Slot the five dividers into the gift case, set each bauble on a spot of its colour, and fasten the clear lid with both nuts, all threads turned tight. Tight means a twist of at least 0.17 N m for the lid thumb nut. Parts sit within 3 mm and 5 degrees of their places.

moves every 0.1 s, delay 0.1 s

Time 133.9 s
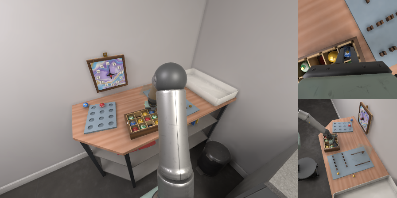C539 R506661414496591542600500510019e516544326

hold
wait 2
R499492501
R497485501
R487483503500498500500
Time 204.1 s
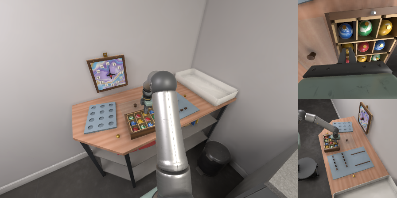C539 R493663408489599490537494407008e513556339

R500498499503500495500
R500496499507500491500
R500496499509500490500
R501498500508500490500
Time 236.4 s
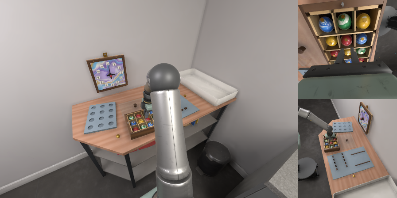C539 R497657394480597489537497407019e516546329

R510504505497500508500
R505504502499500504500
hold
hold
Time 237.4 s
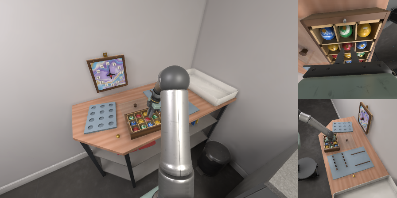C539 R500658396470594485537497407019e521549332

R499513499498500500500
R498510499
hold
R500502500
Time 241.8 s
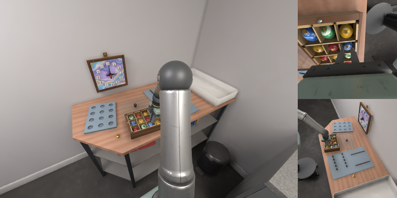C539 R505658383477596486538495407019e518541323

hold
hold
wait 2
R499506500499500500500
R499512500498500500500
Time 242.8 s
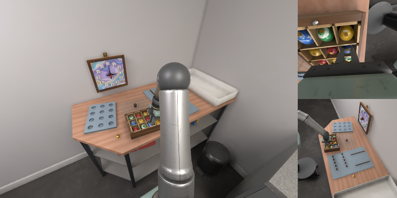C539 R504663382477596484537494408019e518544326

hold
R500499500500500500488
hold
hold
hold
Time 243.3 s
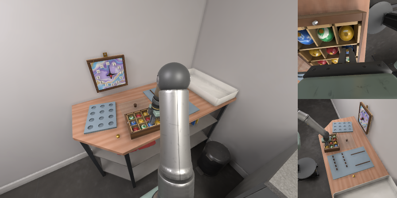C539 R504663382477596484538494408008e518544326

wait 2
R500498499504500495500
R500496499507500488500
R498496498508500486500
R499498499509500486500
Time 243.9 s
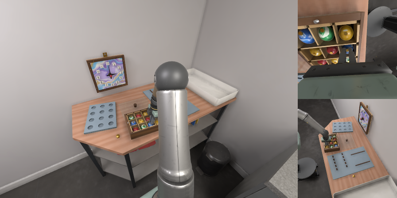C539 R504662382489599491537496407008e512541321

R500499498509500486500
R498499498508500488500
R499500499504500493500
hold
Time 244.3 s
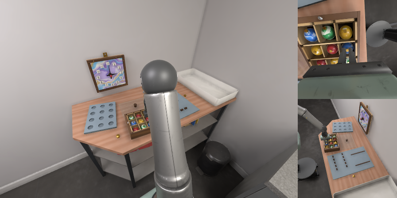C539 R504661381507600503537500407008e504539316

R501500500
hold
hold
R500502500501500499500
R500503500501500498500
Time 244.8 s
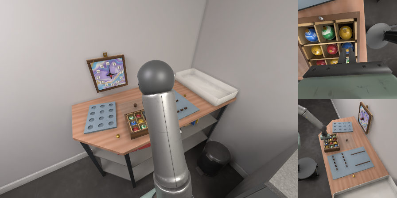C539 R504661381508600503536500407008e504539316

hold
R500501500500500500511
hold
hold
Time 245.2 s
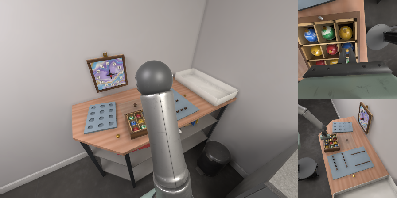C539 R504662381509599504537500407019e503539316

hold
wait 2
R500493500
R501486501
R505486502498500503500
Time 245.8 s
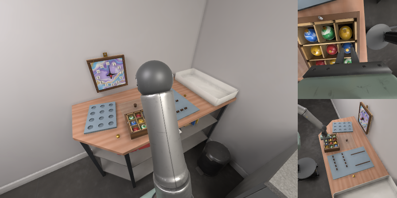C539 R504659381509599504537500407019e504538314

R510491504496500506500
R516496507494500510500
R520499508493500512500
R522500510493500513500
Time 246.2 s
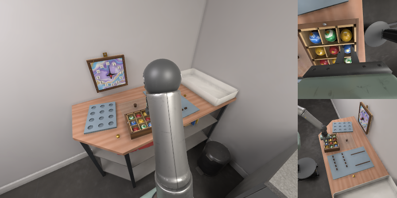C539 R509657384498600497537498407019e512539318

R520500509493500513500
R516501507494500511500
R510503505497500507500e518507511
R505503502499500503500
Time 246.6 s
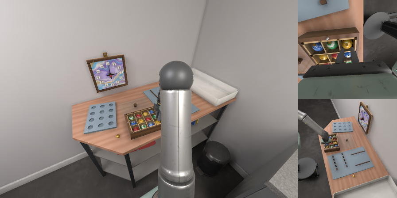C539 R517657387481597488537496407019e522543325

hold
hold
hold
hold
hold
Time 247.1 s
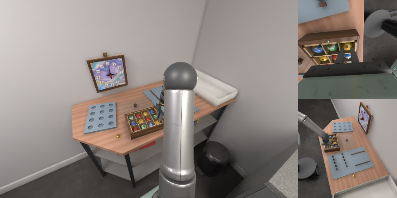C539 R518658387479597487537496407019e523543325

hold
R499506500
R499511500499500499500
R499512500
R499510500500500499500
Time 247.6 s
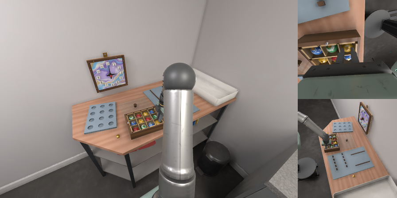C539 R517662387480597486537495407019e522545327

hold
R500502500
hold
R500500500500500500489
hold
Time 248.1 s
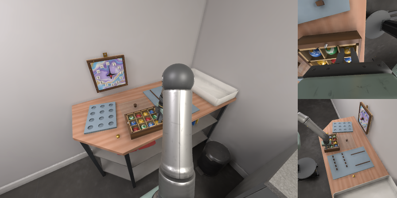C539 R517663387481597487537495407009e522546328

hold
hold
hold
R500500500500500500497
R500500500500500500506
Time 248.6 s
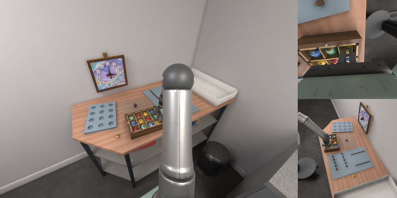C539 R517663387481597487537495407009e522545328

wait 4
R500498500503500495500
R500496499506500490500
R498496498508500488500
R499498499508500487500
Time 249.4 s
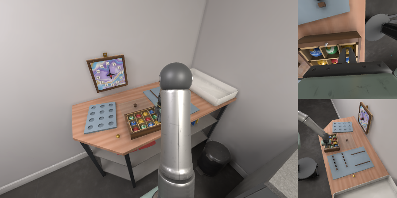C539 R517662387490599493537497407009e517542324

R500499499507500488500
R499499499507500489500
R500499500
R499499500501500498500
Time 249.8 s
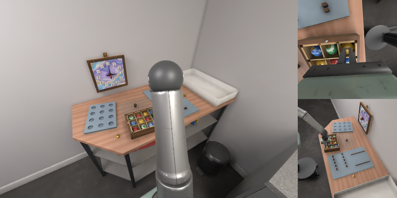C539 R517662387508600503536500407009e510540320

hold
hold
R500502500500500499500
R501504500500500498500
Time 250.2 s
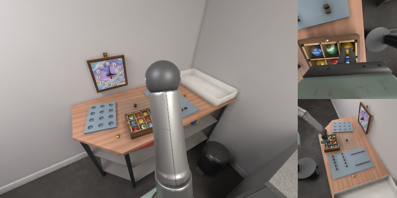C539 R517662387508600503536500407009e509540320

hold
R501500500500500500510
hold
hold
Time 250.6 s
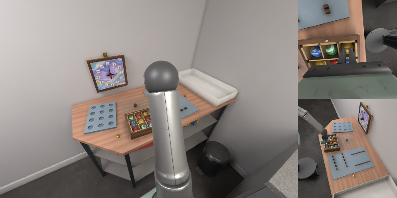C539 R517662386509600503536500407019e508540320

hold
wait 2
R500493500
R499487501500500501500
R499487505498500505500
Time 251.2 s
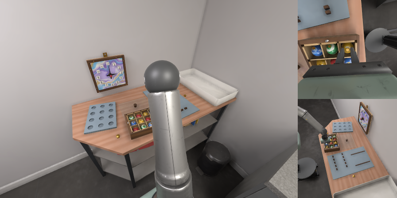C539 R517659387508600503537500407019e509539319

R499491510495500508500
R498496514493500511500
R497499515493500514500
R497500516493500515500
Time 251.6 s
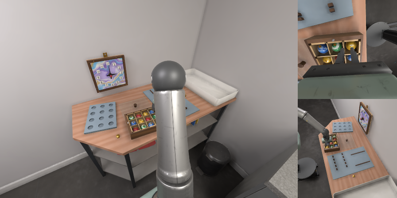C539 R516657392492600494537498407019e516543324

R497499517493500515500
R497499517493500515500
R498500515493500514500
R498503512494500511500
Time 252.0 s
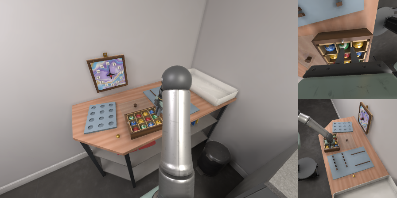C539 R515657400469593483538495407019e524551334

R498505508496500508500
R500503504
R500501501
hold
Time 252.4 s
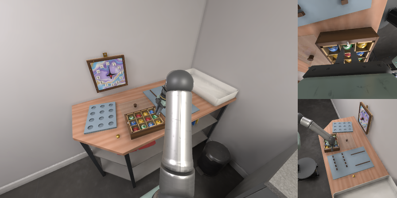C539 R515658402464591480538495408019e527555338

hold
hold
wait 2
R499506500499499500500
R498511499
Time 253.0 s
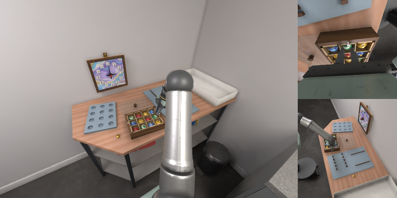C539 R514659402464591480538495408019e527556338

R498513499
R498509499
R499505500
hold
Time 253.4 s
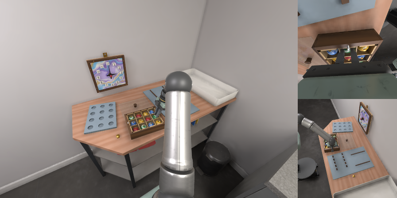C539 R514663401464591479539494408019e527557340

hold
R500500500500500500489
hold
hold
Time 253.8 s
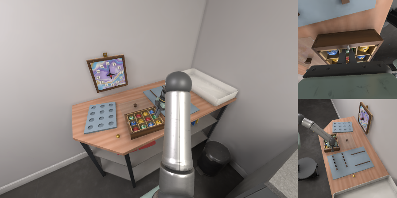C539 R514663401464591479539494408009e527557340

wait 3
R499499499503500494500
R498497499507500487500
R496496498508500484500
R497497498508500483500
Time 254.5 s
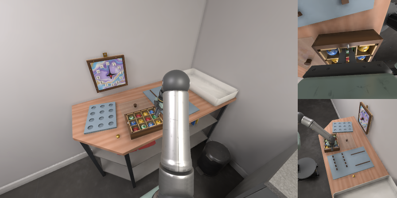C539 R513662401476596486538495408009e520552335

R497498498509500483500
R496499498509500484500
R497500498508500484500
R497500498508500483500
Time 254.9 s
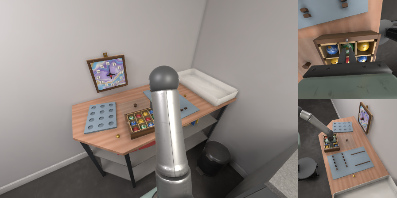C539 R512662400501600498537498407009e507547329

R497500497508500484500
R497500498507500486500
R499500500504500491500
hold
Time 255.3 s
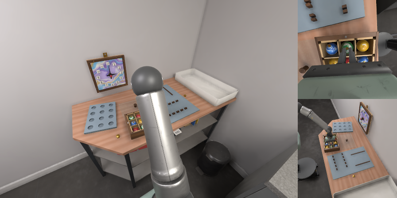C539 R510662399524597509537500407009e496547324

R501500500
hold
hold
R500502500500500498500
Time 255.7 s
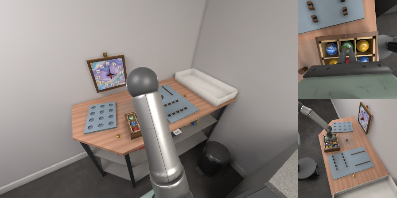C539 R510662399524597509537500407009e495547324

R500504500501500495500
hold
R500500500500500499510
hold
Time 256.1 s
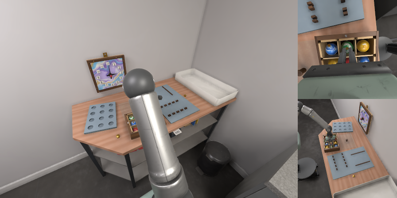C539 R511663399528595510537499407009e492548324

hold
hold
hold
hold
R500492500
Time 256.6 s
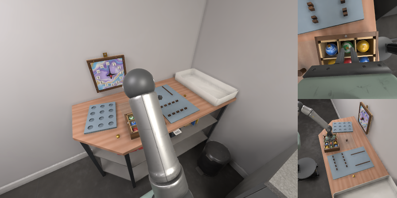C539 R511663399528595510537499407019e492548324

R500484501499500502500
R500485506497500507500
R500492510494501513500
R500497512493501516500
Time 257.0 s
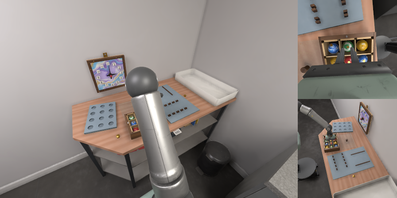C539 R510657401518598505536498407019e499546325

R499499512492500517500
R498500513492500517500
R499500513493500517500
R499500512493500517500
